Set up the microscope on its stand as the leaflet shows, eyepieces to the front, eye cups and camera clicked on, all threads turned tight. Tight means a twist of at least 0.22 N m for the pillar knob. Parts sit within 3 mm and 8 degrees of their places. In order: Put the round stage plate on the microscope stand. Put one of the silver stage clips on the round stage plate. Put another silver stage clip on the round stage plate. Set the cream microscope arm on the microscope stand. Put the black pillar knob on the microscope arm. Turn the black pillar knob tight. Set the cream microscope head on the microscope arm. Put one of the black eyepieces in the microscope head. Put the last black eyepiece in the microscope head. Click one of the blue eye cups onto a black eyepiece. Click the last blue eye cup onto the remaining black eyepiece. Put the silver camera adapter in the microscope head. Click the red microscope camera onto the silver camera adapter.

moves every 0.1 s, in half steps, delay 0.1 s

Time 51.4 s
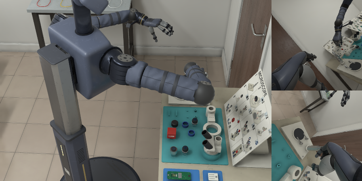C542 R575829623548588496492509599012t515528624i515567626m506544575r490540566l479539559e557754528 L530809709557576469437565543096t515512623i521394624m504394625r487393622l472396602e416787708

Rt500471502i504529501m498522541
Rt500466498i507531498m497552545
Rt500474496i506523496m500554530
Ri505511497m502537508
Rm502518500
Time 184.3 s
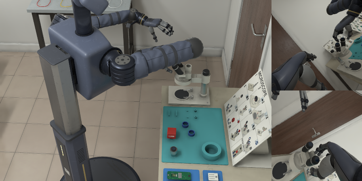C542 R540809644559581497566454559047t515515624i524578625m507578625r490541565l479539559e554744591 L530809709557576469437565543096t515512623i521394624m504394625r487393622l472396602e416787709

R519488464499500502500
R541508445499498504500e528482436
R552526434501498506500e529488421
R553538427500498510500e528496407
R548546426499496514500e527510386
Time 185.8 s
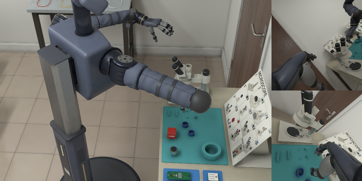C542 R556843597515599500572489569047t515515624i524578625m507578625r490540566l479539560e552754515 L530809709557576469437565543096t515512623i521394624m504394625r487393622l472396602e416787709

R495552483499494517500
R498542493498496512500
R498524499
R500508500500500503500
R499500502
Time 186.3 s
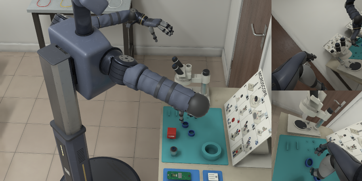C542 R554856593500600499570500572047t515515624i524578625m507578625r490540566l479539560e551757514 L530809709557576469437565543096t515512623i521394624m504394625r487393622l472396602e416787709

hold
hold
hold
hold
hold
R498516499
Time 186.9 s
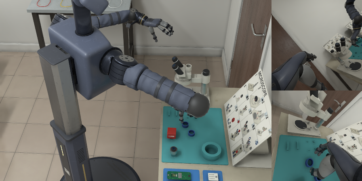C542 R554855593500600500570500572047t515515624i524578625m507578625r490540566l479539560e551757514 L530809709557576469437565543096t515512623i521394624m504394625r487393622l472396602e416787709

R497534500
R499544502500502500500
R502544501
R501536498
R498526499
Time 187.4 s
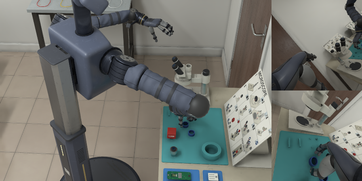C542 R554866593500600500570500571047t515515624i524578625m507578625r490540566l479539560e552763518 L530809709557576469437564543096t515512623i521394624m504394625r487393622l472396602e416787709

R498514499
R500504500
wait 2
Rt500505500i500495500m500495500
hold
Rt500505500i500495500m500495500
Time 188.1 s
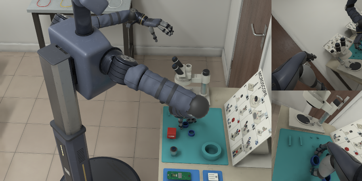C542 R554867593500600500570500571040t515518624i524574625m507574625r490540566l479539560e552764519 L530809709557576469437565543096t515512623i521394624m504394625r487393622l472396602e416787709

Rt500504500i500495500m500495500
Rt500504500i500495500m500495500
Rt500504500i500495500m500495500
Rt500504500i500495500m500495500
Rt500499500i500495500m499500500
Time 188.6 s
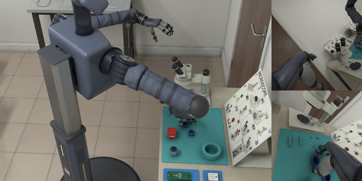C542 R554867593500600500570500571029t515523625i524567625m507568625r490540566l479539560e552764519 L530809709557576469437565543096t515512623i521394624m504394625r487393622l472396602e416787709

Rt500502500i500499500m500499500
Rt502518496i499493498m499492497r500500499l500501499
Rt504534489i498487495m499485494r500500497l501500497
Rt503531489i498486495l501500497
Rt503531489i498484495m500484494r500500497l501501497
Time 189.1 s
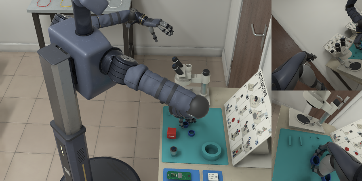C542 R554867593500600500570500571025t515526624i524566625m505566625r490540564l479539558e552764519 L530809709557576469437565543096t515512623i521394624m504394625r487393622l472396602e416787709

Ri498483495r500500497l501501497
Rt503531488i497483494m500483493
Rt503533487i497483494r500500497l500500498
Rt504534487l500500498
R495488503501500498500t504535486i497482493m499482492r500501497l500500498e503494502
R486468512501500496500l500501498
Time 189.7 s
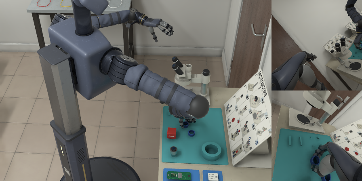C542 R554867593500600500570500571025t515526624i524565625m506566625r490540559l479540553e552763519 L530809709557576469437565543096t515512623i521394624m504394625r487393622l472396602e416787709

R473452524501500493500t504536485i497481493
R461448536499500492500t505537484m500482492r500501499
R455446544499500489500t505538484i498480493m500481492l500501499
R454446548498500486500t505538483m500481491r500501499e517508546
R456446549498500486500t505541481i496478492m500479490r499501499
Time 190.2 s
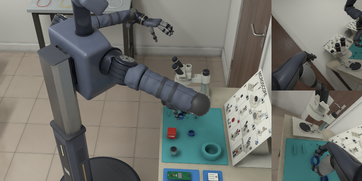C542 R545854602508600500570494571024t515526624i525565625m505566625r490542557l478541551e555764525 L530809709557576469437565543096t515512623i521394624m504394625r487393622l472396602e416787709

R457446550498500486500r499501499
R460446550498500486500t505540481
R463444553500498484500i497477491r500501500e513514577
R466444552498500483500e511514586
R468444554498500483500e508512590
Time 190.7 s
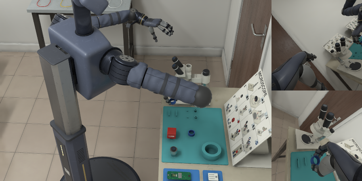C542 R536839615522598499568486572024t515527624i522566625m504566625r490543556l478542551e558768543 L530809709557576469437565543096t515512623i521394624m504394625r487393622l472396602e416787709

R469444555500500484500e503506592
R471444556500500484500
R475444557498500483500
R480444558498500483500t504540482
R482442558498500483500
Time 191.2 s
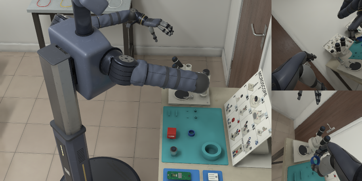C542 R529824630536593498566476572024t515527624i522566625m503566625r490543556l478542551e558769567 L530809709557576469437564543096t515512623i521394624m504394625r487393622l472396602e416787709

R487442558500500484500e485482580
R491444559500500484500e486476573
R497444562498500486500e485468567
R504446562498500486500t503540481
R511450563498500486500
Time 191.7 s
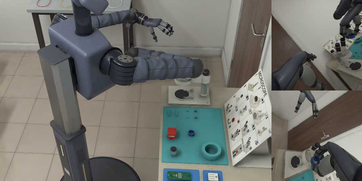C542 R527809646548587496562469572024t515527624i522566625m503566625r490543556l478542551e554762586 L530809709557576469437565543096t515512623i521394624m504394625r487393622l472396602e416787709

R521460560500500487500
R535474556502498488500
R540494540500498490500
R536516519e505492494
R523522506
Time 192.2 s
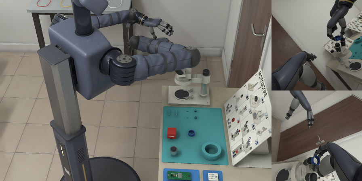C542 R535802659557582495558463572024t514527624i522566625m503566625r490543556l478542551e553758591 L530809709557576469437565543096t515512623i521394624m504394625r487393622l472396602e416787709

R510512500501500498500
hold
hold
R500500500t503540482m502479490
hold
